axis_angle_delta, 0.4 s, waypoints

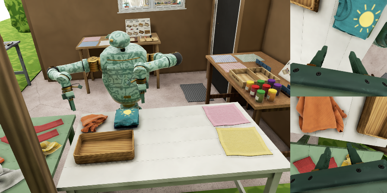R 498 -352 969, 30 15 -94, 83 44 34, 44. L 516 116 1015, 1 0 -100, -100 -9 -1, 60. Base. Camera 1803 89 1736, -88 3 -48, 6 100 -5

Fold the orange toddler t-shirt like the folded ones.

right position: 0.7 -0.4 -2.4; rotation: 0.29 -0.16 0.94 28.4
left position: 0.0 0.0 0.0
base: 0.0 0.0 0.0
